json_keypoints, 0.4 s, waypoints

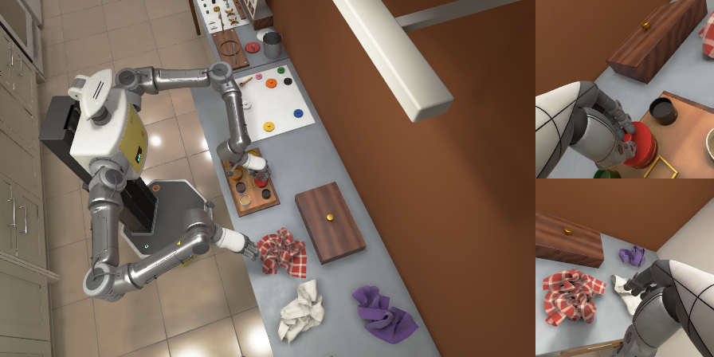R 577 -458 1116, 0 0 -100, 97 -26 0, 104, tips 9 -10 133, 25 112 135, 7 113 135, -11 113 131. L 636 -80 921, 6 -1 -100, -100 4 -6, 9, tips 17 -39 133, 26 -65 135, 7 -64 135, -11 -47 60. Base. Camera 723 -833 2366, -3 46 -89, 100 1 -3
{"right": {"points": [576.7, -457.8, 1236.2, 516.8, -441.9, 1116.2, 636.3, -473.9, 1116.1], "thumb": [8.8, -10.0, 133.1], "index": [24.9, 112.2, 134.9], "middle": [6.5, 112.7, 135.3], "ring": [-11.4, 113.1, 131.3]}, "left": {"points": [629.2, -79.4, 1041.1, 621.7, -79.7, 920.4, 650.7, -80.8, 922.1], "thumb": [16.8, -39.3, 133.3], "index": [26.1, -64.7, 135.4], "middle": [7.0, -64.5, 135.1], "ring": [-10.9, -47.0, 59.7]}, "base": [0.0, 0.0, 0.000]}

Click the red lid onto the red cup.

{"right": {"points": [576.9, -457.8, 1236.0, 517.0, -441.9, 1116.0, 636.5, -473.9, 1115.9]}, "left": {"points": [629.1, -79.0, 1053.0, 617.5, -79.3, 932.1, 654.9, -80.7, 934.3], "thumb": [15.8, -34.8, 133.3], "index": [26.2, -69.4, 135.4], "middle": [7.0, -69.4, 135.1], "ring": [-10.9, -46.5, 60.1]}}
